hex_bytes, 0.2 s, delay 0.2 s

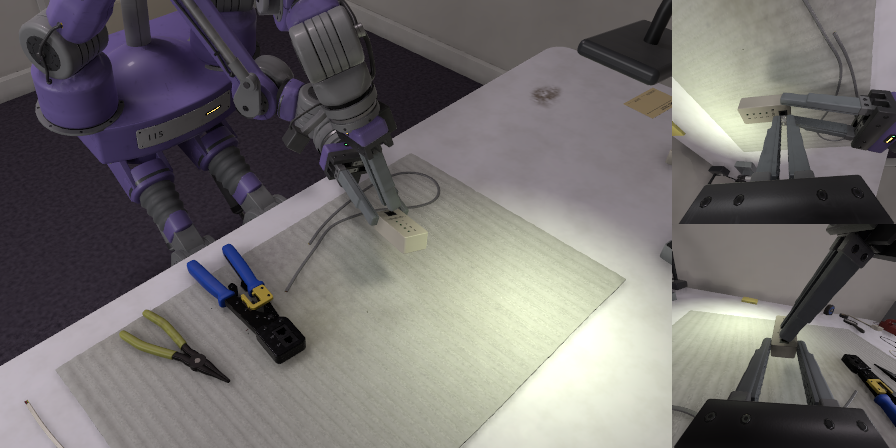R 68 602 674, 42 13 -90, -89 -15 -44, 37. L 70 571 669, 35 94 -4, -45 20 87, 7. Camera 679, 0 68 73, 100 0 0

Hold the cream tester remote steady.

800800800800800800FFF80F7F980A7FF8147F2E5F
